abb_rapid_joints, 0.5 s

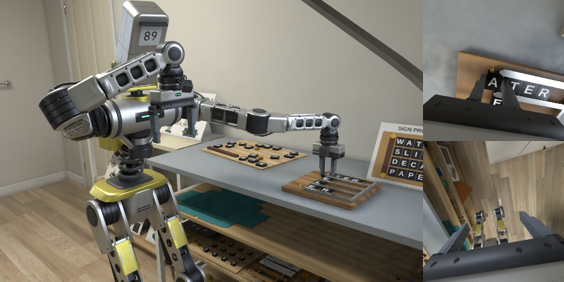R joints 109 33 -74 101 -68 112 -106, 385 -120 307, 0 0 -100, 0 -100 0, 110. L joints 80 14 88 47 -80 -87 28, 484 554 35, 0 0 -100, 100 -1 0, 33. Torso joints 400. Base. Camera 1125 -717 519, -69 68 -24, 71 70 -4
T_ROB_R: MoveAbsJ [108.5,33.2,-73.9,100.7,-68.5,111.8,-106.0], vmax, fine, tool0;
T_ROB_R: g_MoveTo 110.0;
T_ROB_L: MoveAbsJ [79.8,13.7,88.0,47.4,-79.8,-86.8,28.3], vmax, fine, tool0;
T_ROB_L: g_MoveTo 33.0;
Set_torso [399.9];
Set_base [0.0,0.0,0.0];

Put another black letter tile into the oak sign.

T_ROB_R: MoveAbsJ [108.5,33.0,-74.0,100.4,-68.5,111.9,-106.1], vmax, fine, tool0;
T_ROB_L: MoveAbsJ [80.0,17.5,87.4,37.3,-79.6,-85.9,34.6], vmax, fine, tool0;
T_ROB_L: g_MoveTo 25.0;
Set_base [0.1,-0.1,0.0];
